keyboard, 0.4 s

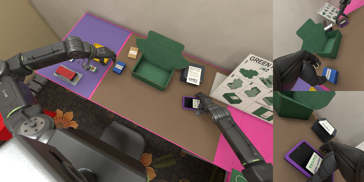R 383 728 166, 0 100 -1, 14 1 99, 81, tips 13 -14 101, 17 92 102, 3 93 103, -11 94 100, -23 90 85. L -134 596 361, 8 100 4, -91 9 -41, 35, tips 13 -16 104, 18 -63 106, 3 -63 105, -10 -64 102, -23 -65 91. Base. Camera 1556, 2 95 32, 100 -2 0

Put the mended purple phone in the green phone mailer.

R> f9 L> x1
